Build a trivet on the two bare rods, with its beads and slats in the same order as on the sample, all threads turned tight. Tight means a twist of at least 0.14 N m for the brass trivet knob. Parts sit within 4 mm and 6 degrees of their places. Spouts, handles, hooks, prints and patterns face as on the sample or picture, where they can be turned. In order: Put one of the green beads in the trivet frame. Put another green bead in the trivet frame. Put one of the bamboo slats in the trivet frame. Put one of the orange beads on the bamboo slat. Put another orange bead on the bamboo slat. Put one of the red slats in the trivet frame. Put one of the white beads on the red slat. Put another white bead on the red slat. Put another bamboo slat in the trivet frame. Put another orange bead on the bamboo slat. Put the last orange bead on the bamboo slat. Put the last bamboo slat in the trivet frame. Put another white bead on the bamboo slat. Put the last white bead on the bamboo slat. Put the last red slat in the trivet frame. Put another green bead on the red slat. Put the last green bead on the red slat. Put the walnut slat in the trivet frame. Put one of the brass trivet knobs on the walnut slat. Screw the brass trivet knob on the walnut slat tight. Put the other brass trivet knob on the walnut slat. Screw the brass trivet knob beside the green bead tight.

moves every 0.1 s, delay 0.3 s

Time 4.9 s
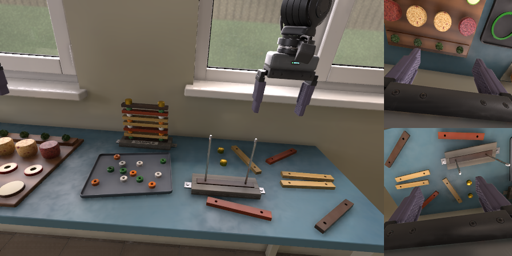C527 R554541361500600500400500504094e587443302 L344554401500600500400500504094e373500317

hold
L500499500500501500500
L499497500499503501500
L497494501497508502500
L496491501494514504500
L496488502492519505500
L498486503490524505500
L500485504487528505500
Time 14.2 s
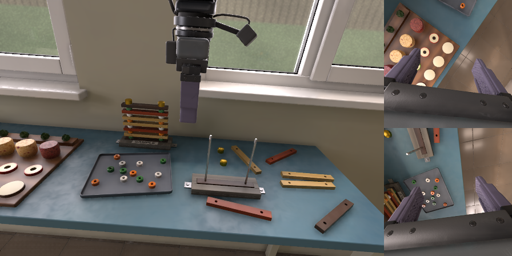C527 R501536342500600500496500400094e570439336 L376535349540590517539500408094e305432293

B522444500
B523441500
B524439500
B524438500
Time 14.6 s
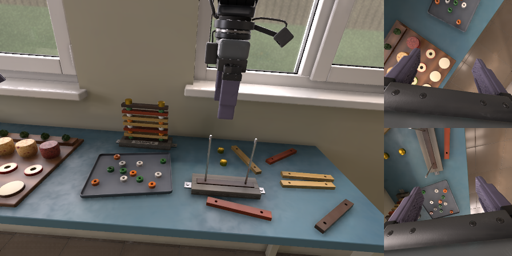C527 R521536349500600500496500400094e589439342 L396535356540590517539500408094e324432300

B523440500
R500500500 B522443500
B520448500
B518454500
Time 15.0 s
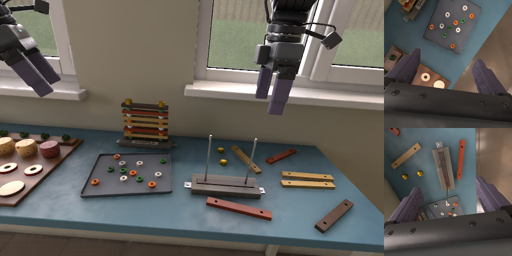C527 R549536358500600500496500400094e616439352 L424535366540590517539500408094e351432309

B515462500
B511471500
B507480500
B504490500
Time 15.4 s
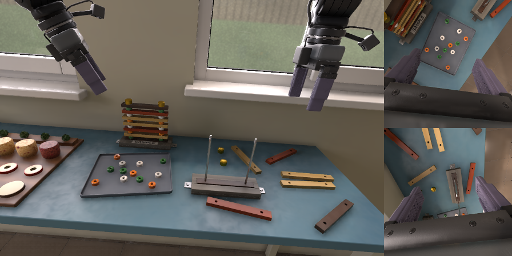C527 R573536366500600500496500400094e640439359 L448535374541590517539500408094e375432317

hold
hold
hold
hold
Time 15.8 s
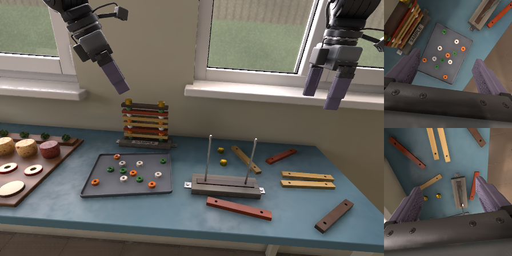C527 R583536369500600500496500400094e650439363 L457535377540590517539500408094e385432320

hold
hold
R500501500 L500501500
R500505500e500505500 L500505500e500505500
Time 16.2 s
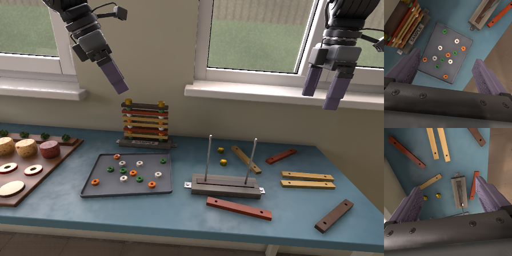C527 R582536369500600500496500400094e649439363 L457535377540590517539500408094e384432320

R500513500e500513500 L500513500e500513500
R500521499e500520500 L500521500e500520501
R500525500e500524500 L500525500e500523502
R500525500e500524500 L500524500e500523501
R500523500e500522500 L500523500e500523500
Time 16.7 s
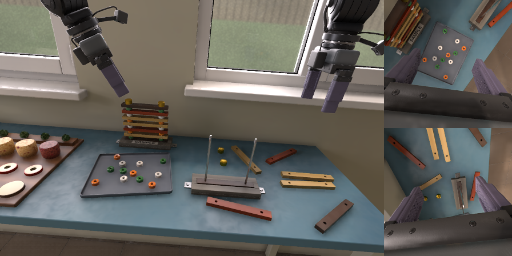C527 R582539370500600500496500400094e649441363 L457538377540590517539500408094e384435321

R500522500e500522500 L500522500e500522500
R500519500e500520500 L500519501e500521499
R500512500e501516500 L500513500e499517497
hold
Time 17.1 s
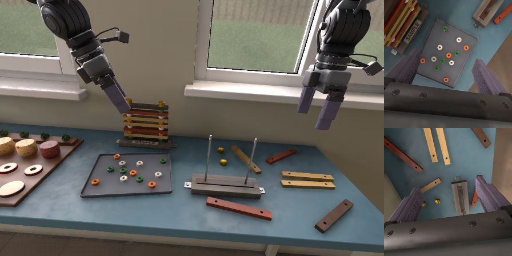C527 R582548369500600500496500400094e649452363 L457548377540590517539500408094e384445321

hold
hold
R500502500 L500501500
hold
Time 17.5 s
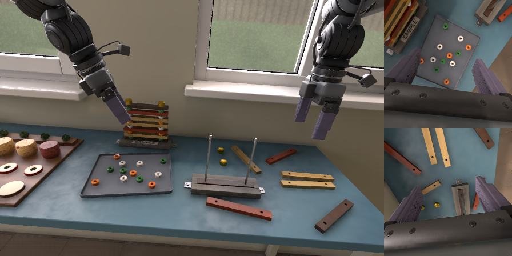C527 R582555369500600500496500400094e650458363 L457555377540590517539500408094e384452320

R501503500500500500460 L501504499500499500460
R504512501500500500460 L505515496500496500460
R509523501500499500460 L509528493500493500460
R514534501500499500460 L513541490500490500500
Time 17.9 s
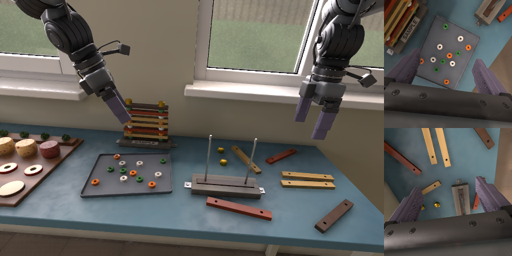C527 R582555369500600500496500400094e650458363 L457555377540590517539500408094e384452320

R516541501500499500462 L515549488500488500460
R517544501500498500500e504516490 L516551487500487500460
R517543502e501515492 L515550488501487500470
R517544502500499500500e501516492 L513549490501488500500
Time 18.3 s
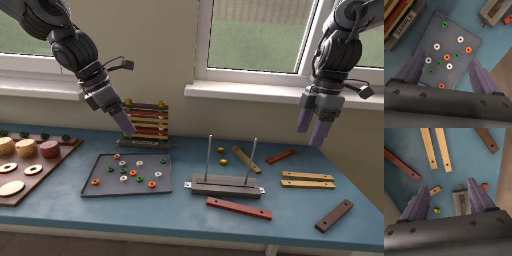C527 R586565370500600500497500400060e651463360 L460566374539590521548500412072e386457324

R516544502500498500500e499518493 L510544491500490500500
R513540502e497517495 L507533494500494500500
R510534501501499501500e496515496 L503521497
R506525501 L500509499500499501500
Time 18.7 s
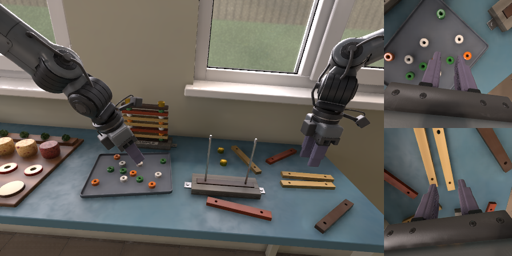C527 R593584370501600499499499400036e652470356 L467589369534590528563500423027e391472331

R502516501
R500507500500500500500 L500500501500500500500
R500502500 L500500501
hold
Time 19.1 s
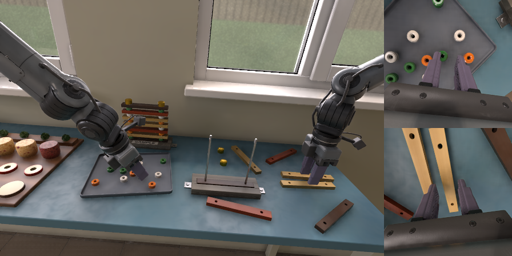C527 R598599371500600500501500400036e650477355 L468599367532590529568500427027e395480332

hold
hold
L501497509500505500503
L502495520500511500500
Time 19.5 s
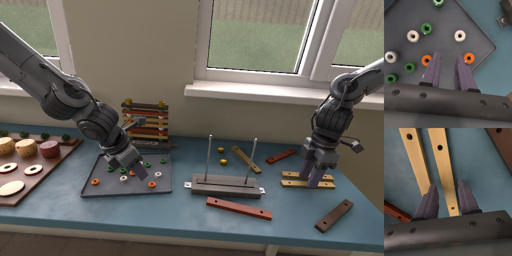C527 R598601371500600500501500400036e649478355 L468599367532590529568500427027e395480333

L503494529500514500500
L503495531500516500500
L504497531500517500500
L503499530500515500500
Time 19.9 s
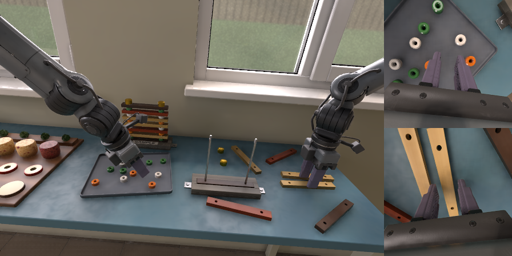C527 R598601370500600500501500400036e649478355 L469598370534590528564500423027e395479335

L503503523500509500500
L502507514
L500507505500501500500
hold
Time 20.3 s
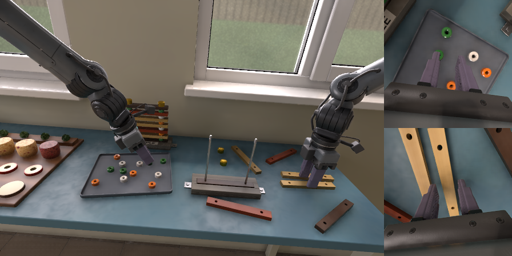C527 R598601371500600500501500400036e649478355 L471596385540590518541500409030e399479343

hold
hold
L501504499
L501507499
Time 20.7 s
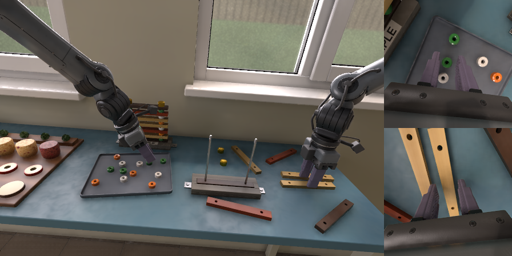C527 R598601371500600500501500400036e649478355 L472598389540590517538500408030e401481346

L500509499
L500509500
L500507500
L500505501
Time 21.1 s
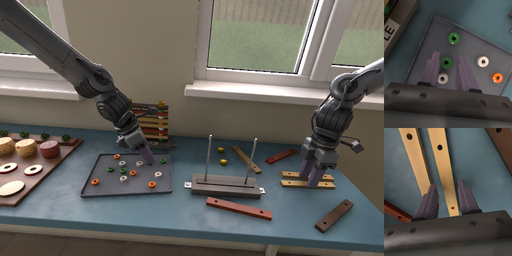C527 R598601371500600500501500400036e649478355 L472600388540590517538500408030e402482346

hold
L500501500
L500500500500500500470
hold
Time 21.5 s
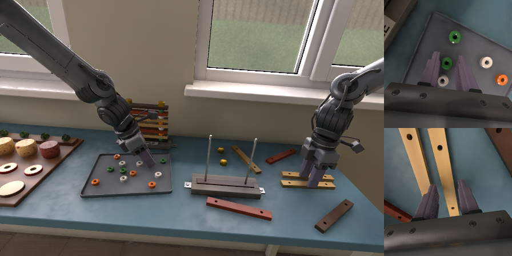C527 R598601371500600500501500400036e649478355 L472603388540590517538500408030e403484346

hold
L500500500
hold
hold
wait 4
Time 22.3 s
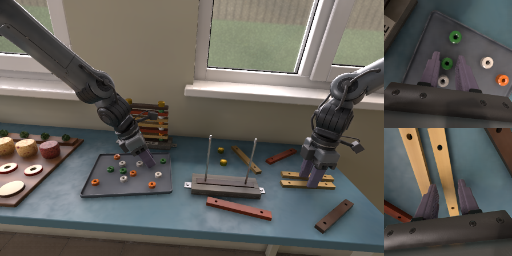C527 R598601371500600500501500400036e649478355 L472603388540590517538500408030e404484346

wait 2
L503488498
L508474495
L517466491500500499500
L528462486
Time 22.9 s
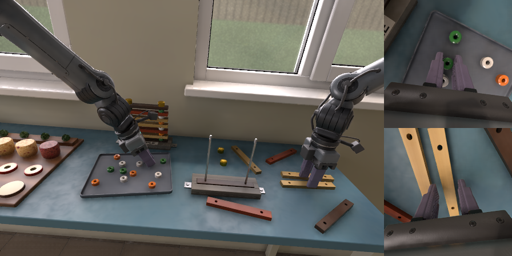C527 R598601371500600500501500400036e649478355 L472603388540590517538500408020e404484346

L534462482499500498500
L536463481
L536464481500500498500
L536464481500500498500e502496507
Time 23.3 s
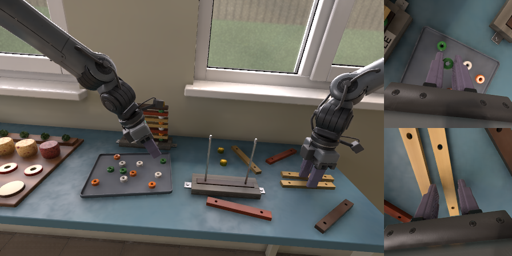C527 R598601371500600500501500400036e649478355 L479590384541589517538500408020e399478344

L536465481500500498500
L536465481
L535467481500500498500
L533471483
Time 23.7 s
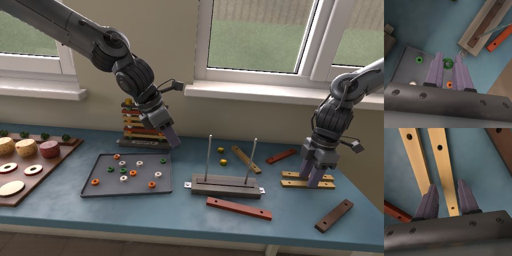C527 R598601371500600500501500400036e649478355 L494573375543588517539499408020e399476345

L526483486
L517493491
L508499495
hold
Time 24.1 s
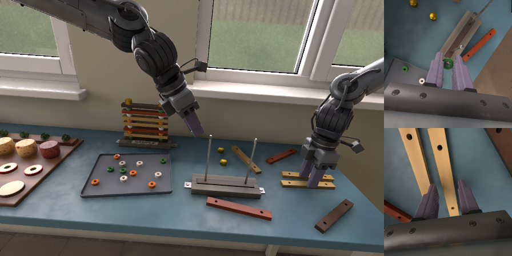C527 R598601371500600500501500400036e649478355 L509559366546587517539498408020e403478351

L500500500
hold
L502500501
L508503504
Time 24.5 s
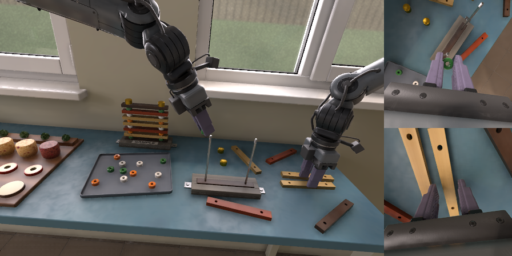C527 R598601371500600500501500400036e649478355 L514557363546587517539498408020e406480353

L513505507
L510505505
L504504502
L500504500
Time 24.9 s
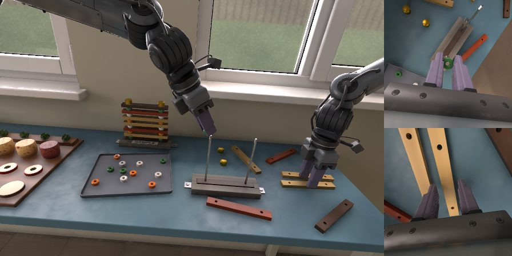C527 R598601371500600500501500400036e649478355 L516558364546587517539498408020e407481355

L499504500
L499503500
L499503499
hold
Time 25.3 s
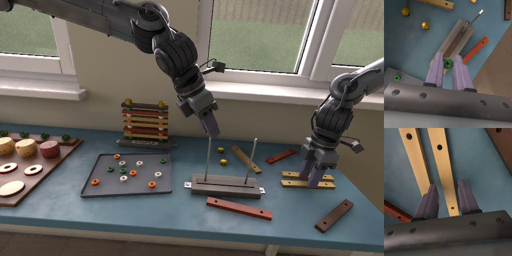C527 R598601371500600500501500400036e649478355 L518560365546587517539498408020e410483356

hold
hold
L499504501
L499509501
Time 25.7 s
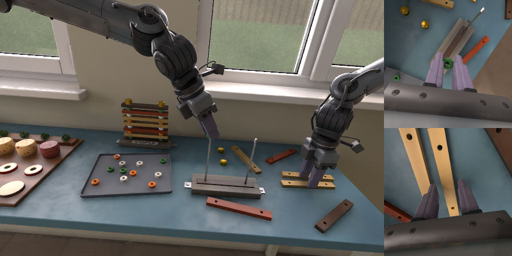C527 R598601371500600500501500400036e649478355 L518561365546587517539498408020e410483356

L500515500500500502500
L501520500500500504500
L501527500500500504500e512511505
L501534499500500503500
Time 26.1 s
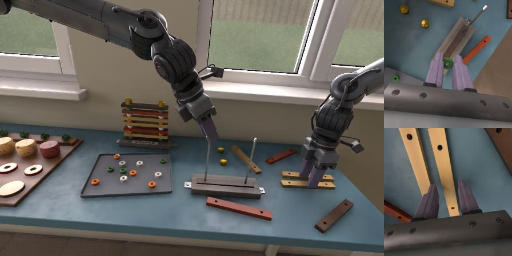C527 R598601371500600500501500400036e649478355 L517564365545588517539498408020e410484355

L500539500
L500541500
L500539500500500500500
L500535499
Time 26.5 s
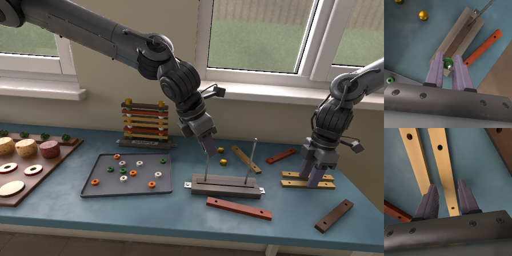C527 R598601371500600500501500400036e649478355 L518577365541590517539500408020e414489356

L500527499
L500519500
L500512500
L500507500500500500510
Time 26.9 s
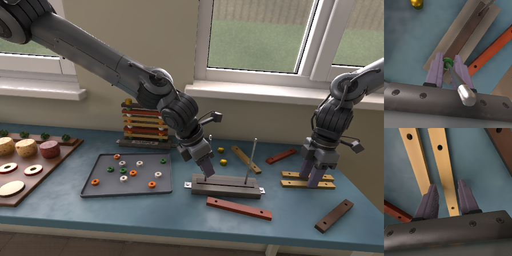C527 R598601371500600500501500400036e649478355 L518593365540590517539500408020e419496354

L499503500
L499501500
hold
hold
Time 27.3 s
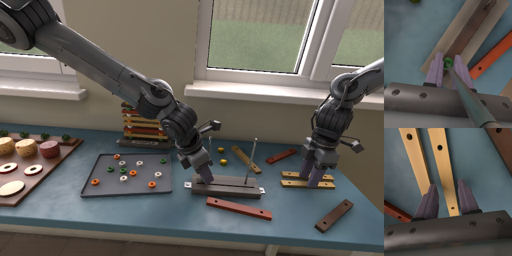C527 R598601371500600500501500400036e649478355 L518598365541590517539500408020e421499353

hold
L496491499
L489482498
L474481495
L460483490
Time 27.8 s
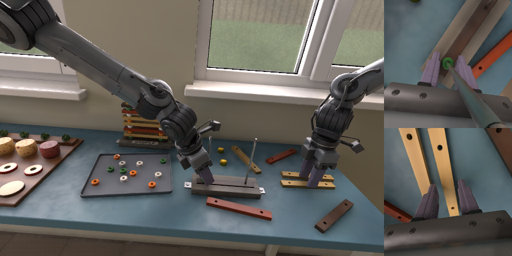C527 R598601371500600500501500400036e649478355 L518598365541590517539500408030e421499353

L453487487
L451489488
L451490488
L451491487
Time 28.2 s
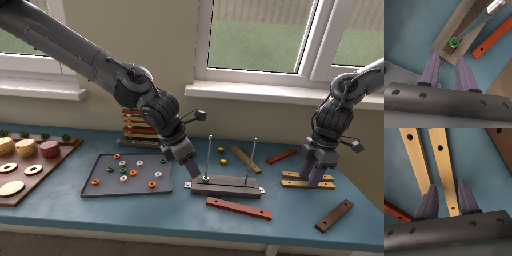C527 R598601371500600500501500400036e649478355 L504590362540590517539500408030e410491349

L451491487
L451491488
L450491488
L451491488
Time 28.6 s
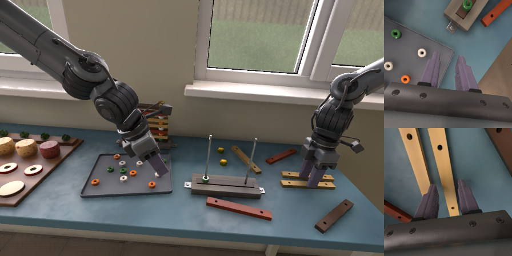C527 R598601371500600500501500400036e649478355 L482585358540590517539500408030e395478337

L450492490
L451495495
L457504507
L466513521
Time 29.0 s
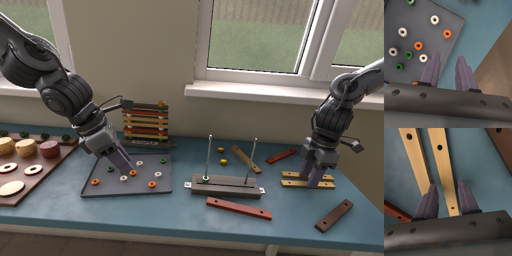C527 R598601371500600500501500400036e649478355 L460581353541590517539500408030e387463324

L480520534
L492526540e509524530
L499529540
L500528535
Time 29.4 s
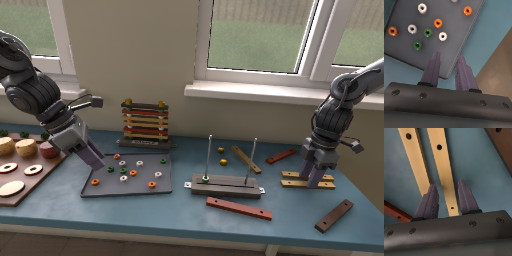C527 R598601371500600500501500400036e649478355 L444583357541590517539500408030e385457319

L500524521
R500500499 L500517511
L499509504
L499503501
